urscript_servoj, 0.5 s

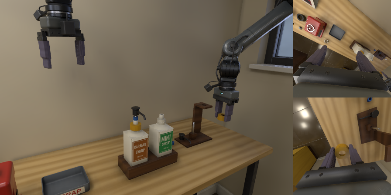R joints 72 42 -122 100 -48 -20 -134, 364 -243 188, 0 0 -100, 99 15 0, 43. L joints -39 110 20 133 -63 -3 -1, 326 369 429, 4 -1 -100, 59 -81 2, 94. Torso joints 714. Base. Camera -289 283 485, 93 -26 -27, -26 -97 2
servoj([1.2599, 0.7277, -2.1291, 1.7502, -0.8397, -0.3547, -2.3407]) # right
rq_move(139) # right
servoj([-0.6753, 1.9261, 0.3540, 2.3221, -1.1028, -0.0538, -0.0138]) # left
rq_move(0) # left
set_torso([0.714])
set_base([0.000, 0.000, 0.0000])

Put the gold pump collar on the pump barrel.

servoj([1.3786, 0.4843, -2.0848, 1.8210, -1.0157, -0.3107, -2.3597]) # right
rq_move(153) # right
servoj([-0.6700, 1.9246, 0.3539, 2.3236, -1.1070, -0.0512, -0.0133]) # left
set_torso([0.713])
set_base([0.000, 0.000, -0.0003])
